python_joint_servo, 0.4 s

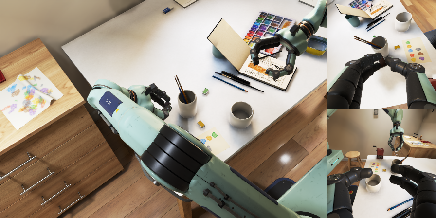R joints 7 24 -12 115 33 85 -77, 519 -127 228, 7 94 -34, 100 -6 3, 42, tips 0 -33 159, 15 31 160, -15 31 160. L joints 11 39 0 80 0 79 -57, 660 199 161, 0 -65 -76, -97 19 -16, 9, tips 0 22 177, 15 -8 177, -15 -13 179. Torso joints 407. Camera 165 466 975, 49 -26 -83, -60 -80 -10
right.servo_j([0.125, 0.423, -0.208, 2.010, 0.582, 1.475, -1.344])
right.gripper.move(0.042)
right.move_thumb(0.000, -0.033, 0.159)
right.move_index(0.015, 0.031, 0.160)
right.move_middle(-0.015, 0.031, 0.160)
left.servo_j([0.184, 0.676, 0.004, 1.392, -0.006, 1.385, -0.999])
left.gripper.move(0.009)
left.move_thumb(0.000, 0.022, 0.177)
left.move_index(0.015, -0.008, 0.177)
left.move_middle(-0.015, -0.013, 0.179)
torso.move(0.407)

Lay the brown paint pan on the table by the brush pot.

right.servo_j([0.125, 0.423, -0.208, 2.009, 0.580, 1.477, -1.344])
right.move_thumb(0.000, -0.034, 0.159)
right.move_middle(-0.015, 0.032, 0.160)
left.servo_j([0.198, 0.858, 0.041, 1.150, -0.263, 1.578, -1.310])
left.gripper.move(0.000)
left.move_thumb(0.000, 0.018, 0.176)
left.move_index(0.015, -0.007, 0.177)
left.move_middle(-0.015, -0.008, 0.177)
